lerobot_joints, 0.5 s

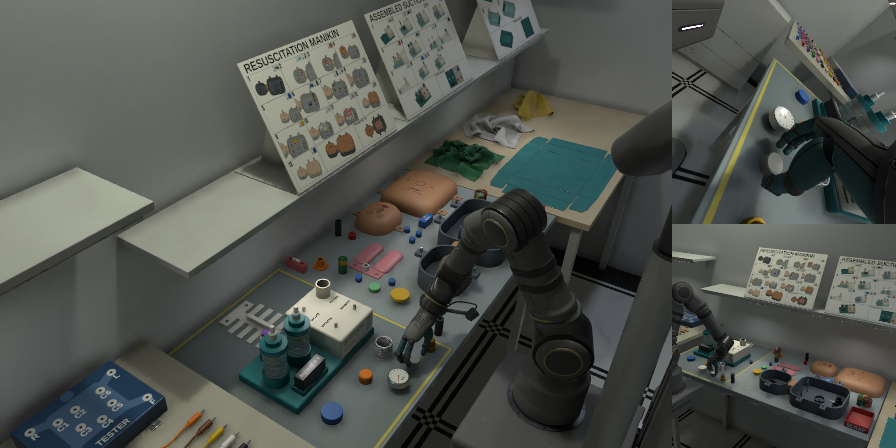R joints -19 23 -41 135 70 57 -146, 351 3 28, 0 0 -100, 34 94 0, 38, tips 12 14 105, 20 64 105, 5 65 105. Torso joints 515. Base. Camera -68 885 1018, 49 -68 -55, -81 -58 0
{"j1.pos": -18.8, "j2.pos": 22.7, "j3.pos": -40.9, "j4.pos": 134.8, "j5.pos": 69.9, "j6.pos": 56.6, "j7.pos": -146.2, "grip.pos": 47, "thumb_x.pos": 12.4, "thumb_y.pos": 14.1, "thumb_z.pos": 104.5, "index_x.pos": 20.2, "index_y.pos": 64.3, "index_z.pos": 105.3, "middle_x.pos": 5.2, "middle_y.pos": 64.8, "middle_z.pos": 105.3, "t1.pos": 515.1, "forward.pos": 0.0, "left.pos": 0.0, "turn_left.pos": 0.0}

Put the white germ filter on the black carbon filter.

{"j1.pos": -18.6, "j2.pos": 24.6, "j3.pos": -40.4, "j4.pos": 134.9, "j5.pos": 72.1, "j6.pos": 56.6, "j7.pos": -148.2, "grip.pos": 25, "thumb_x.pos": 12.5, "thumb_y.pos": 22.6, "thumb_z.pos": 104.6, "index_x.pos": 20.2, "index_y.pos": 54.3, "index_z.pos": 105.4, "middle_x.pos": 5.1, "middle_y.pos": 54.9, "middle_z.pos": 105.3, "t1.pos": 515.1, "forward.pos": -0.1, "left.pos": 0.0, "turn_left.pos": 0.0}
